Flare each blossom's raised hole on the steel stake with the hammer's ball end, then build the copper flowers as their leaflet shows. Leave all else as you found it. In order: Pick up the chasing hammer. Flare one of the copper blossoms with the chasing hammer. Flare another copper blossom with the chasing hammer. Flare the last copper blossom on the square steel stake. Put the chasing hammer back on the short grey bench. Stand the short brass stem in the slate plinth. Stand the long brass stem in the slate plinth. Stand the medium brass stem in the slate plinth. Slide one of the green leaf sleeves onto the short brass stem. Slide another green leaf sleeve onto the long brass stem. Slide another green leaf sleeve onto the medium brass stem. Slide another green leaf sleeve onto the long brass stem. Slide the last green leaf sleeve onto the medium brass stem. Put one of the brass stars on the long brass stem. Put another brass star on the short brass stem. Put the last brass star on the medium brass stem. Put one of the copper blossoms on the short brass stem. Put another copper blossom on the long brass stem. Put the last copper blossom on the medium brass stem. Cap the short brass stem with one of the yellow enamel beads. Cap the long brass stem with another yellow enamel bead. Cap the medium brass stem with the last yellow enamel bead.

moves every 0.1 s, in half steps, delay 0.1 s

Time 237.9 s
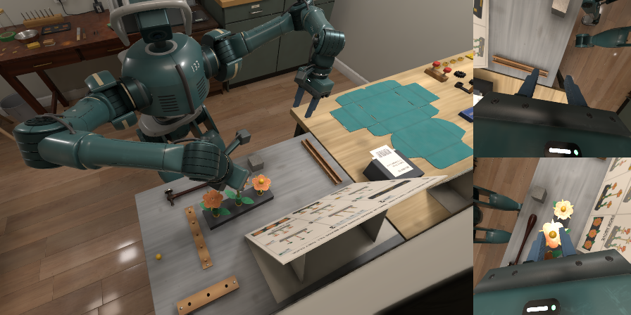C553 R499627333525590537584500446022e412575325 L552629396484598492453500588050e559585475

R500500500461500528500
R498504498463500524500
R498506498473500517500
R498506498481500511500
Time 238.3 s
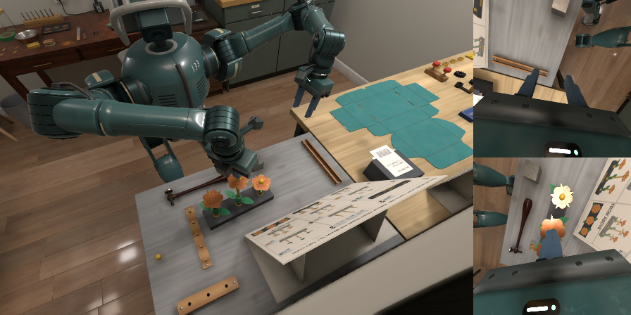C553 R499627332508599513584500446000e419567332 L552629396484598492453500588050e559585475

R500508498
R500510500498500502500
R500512500
R500512500
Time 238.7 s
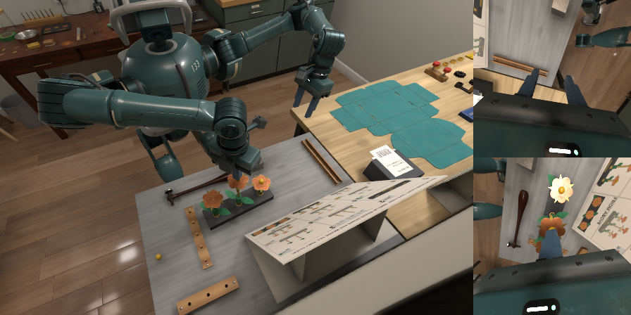C553 R499629332503600504584500445000e422566334 L552629396484598492453500588050e559585475

R500518500
R500522500
hold
hold
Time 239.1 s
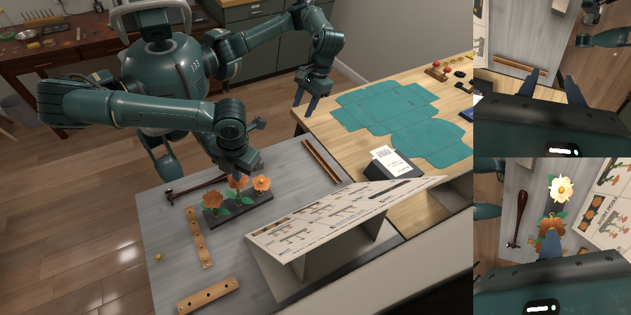C553 R499629332503600504584499445000e422566334 L552629396484598491453500588050e559585475

hold
R500514500
R500504500
R494484498
R484468491500506500538
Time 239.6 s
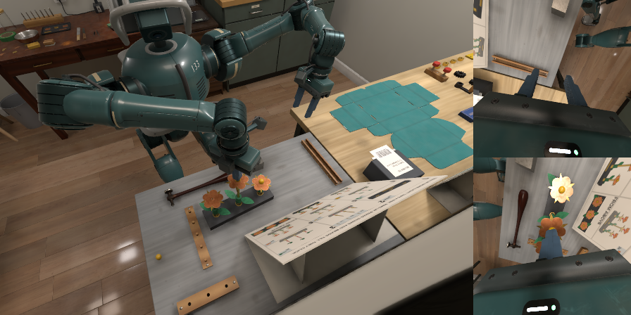C553 R498628332502600504584500445000e422566334 L552629396484598492453500588050e559585475

R449484472494530494500e440476499
R414516452490556490500e398478489
R401536441491574484500e379504474
R405546441491584480500e376538462
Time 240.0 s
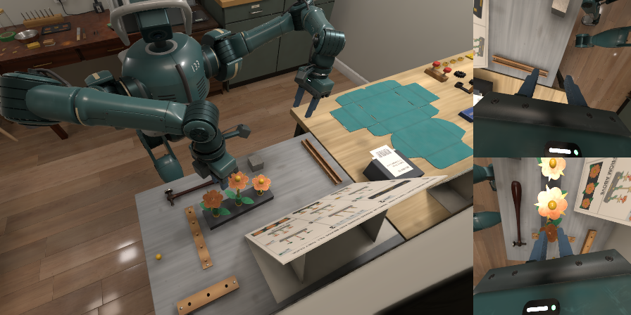C553 R485628324509600497564492423026e409562333 L552629396484598492453500588050e559585475

R409552444491588476500e376562462
R409556444495590472500e377576470
R411556444499588470500e379592480
R413558442500586466500e382600494
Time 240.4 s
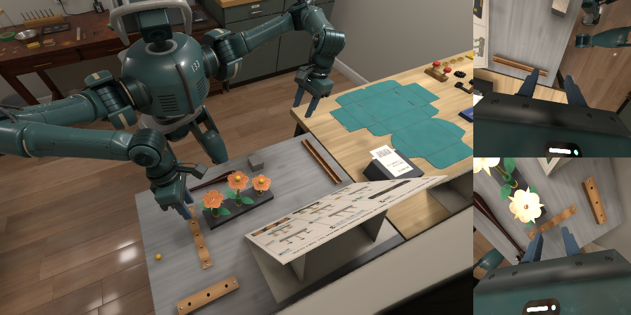C553 R462641310523595480492482402038e374580325 L552629396484598492453500588050e559585475

R413562442502586462500e385604513
R416564446506580460500e395606527
R426562451506564466500e416592534
R440556457503546474500
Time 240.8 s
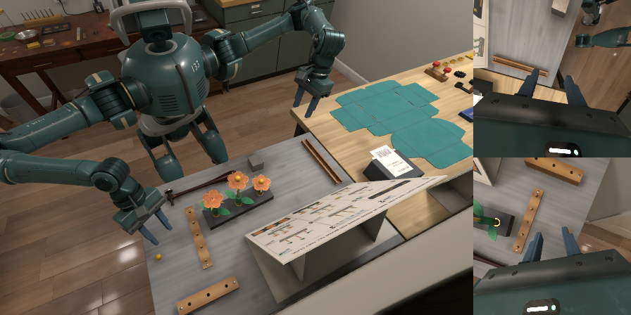C553 R446654300533589467439493421038e356598328 L552629396484598492453500588050e559585475

R463542472503524486500
R485526487500508496500
R494514494
R498508498
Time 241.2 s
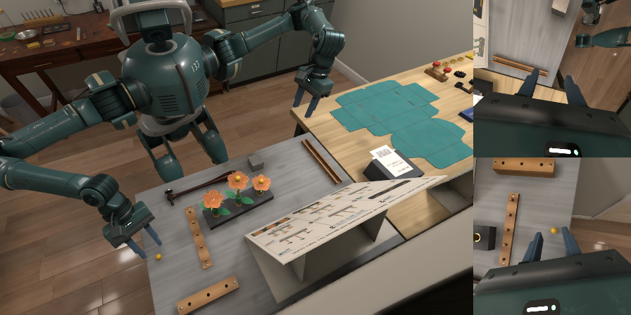C553 R439662295535586462427500431038e347607333 L552629396484598492453500588050e559585475

hold
R500502498
hold
hold
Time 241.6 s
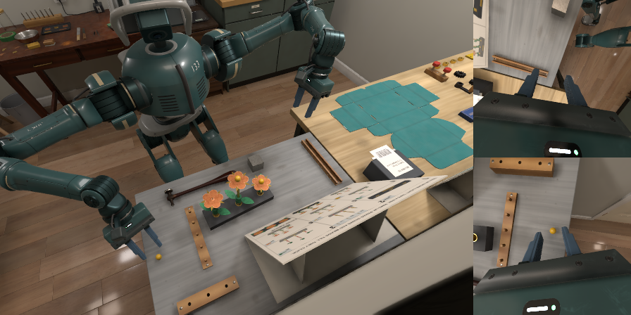C553 R439662295535586462427500431038e347607333 L552629396484598492453500588050e559585475

hold
R502508498500500500489
R504518496
R506534494
R508542492
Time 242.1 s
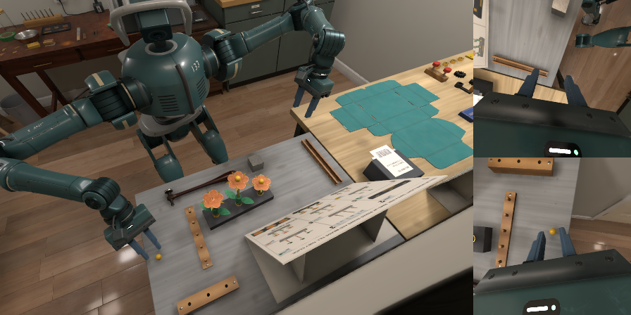C553 R439665294535586462427500431027e348607332 L552629396484598492453500588050e559585475

R506534492
R504520496
R504510498
R502508498500500500473
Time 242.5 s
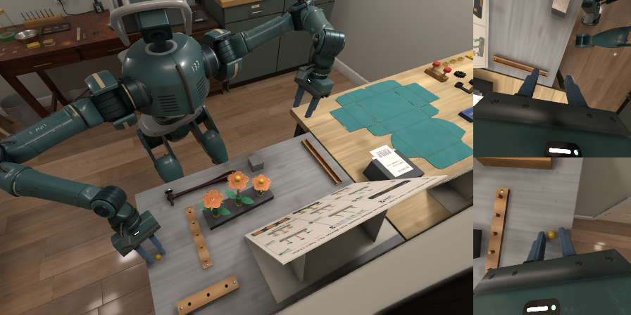C553 R441671293535586462427500431027e350607331 L552629396484598492453500588050e559585475

hold
hold
hold
hold
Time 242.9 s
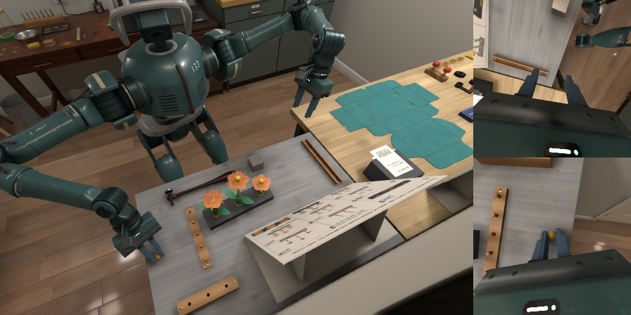C553 R441672293535586462427500431015e350607330 L552629396484598492453500588050e559585475

R500494500
R500486500
R506468504502498500500
R514450511502490502500
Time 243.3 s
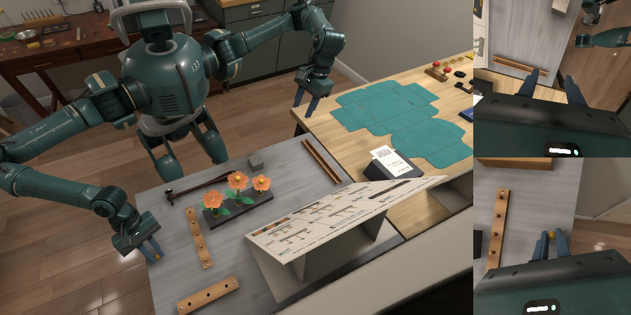C553 R441669293535586463428500431015e350607331 L552629396484598492453500588050e559585475

R537432528504466506500
R558424545506442510500
R570424551506428510500
R573428555504422506500
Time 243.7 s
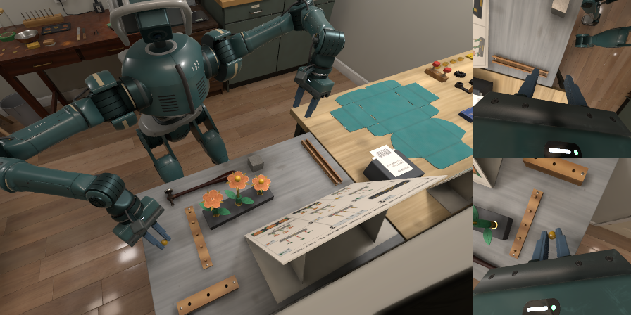C553 R453653301541589481459499409015e356601327 L552629396484598492453500588050e559585475

R575432560504420502500
R577436562502422496500
R579440562502422490500
R579446562503426488500
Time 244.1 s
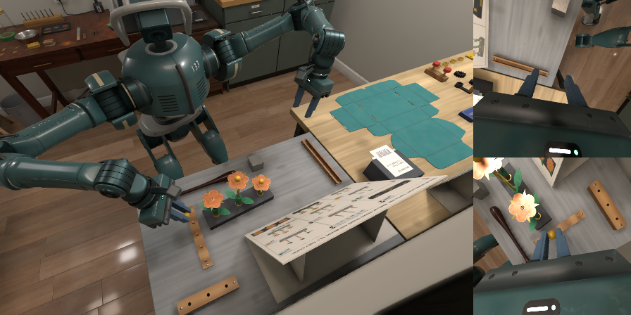C553 R470639314545589510518501402015e370594321 L552629396484598492453500588050e559585475

R572464553501446488500e565484483
R558486543500468492500e551484490
R533504524500486496500e530498493 L500500500
R510516506e506508496
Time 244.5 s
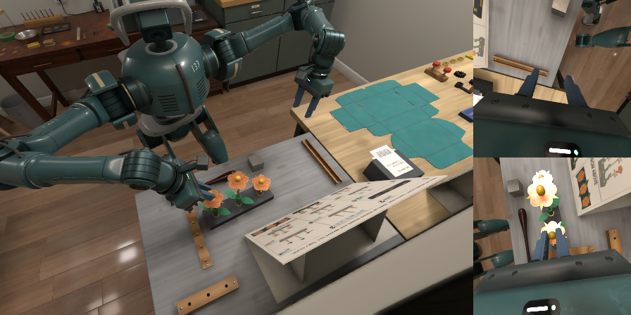C553 R482635324545586523545500411015e382592318 L552629396484598492453500588050e559585475

R500514500500500498500e496504500
Re496502500
R500504500
hold
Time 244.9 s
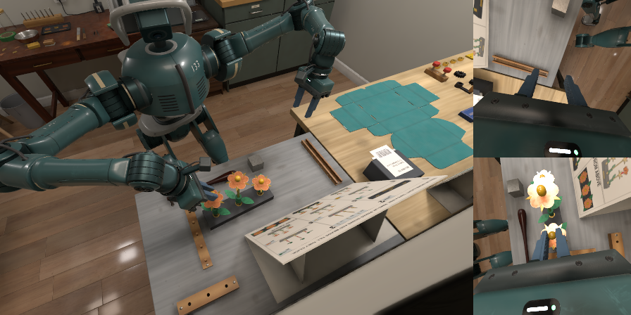C553 R482636324546586523545500411015e382592318 L552629396484598492453500588050e559585475

hold
hold
R498506500
R496512500
R498514500
